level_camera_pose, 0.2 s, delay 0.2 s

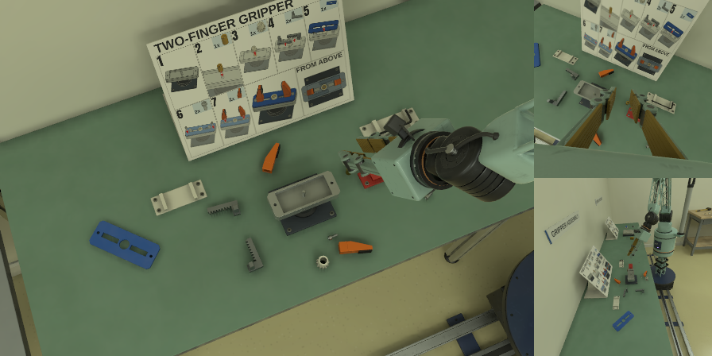R 170 1040 472, -35 83 44, 78 0 63, 36. Base. Camera 1244, -1 93 37, 100 1 0
R542760368465583544578500563036 B500500500

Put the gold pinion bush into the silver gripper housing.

R545776371462573557582499557036
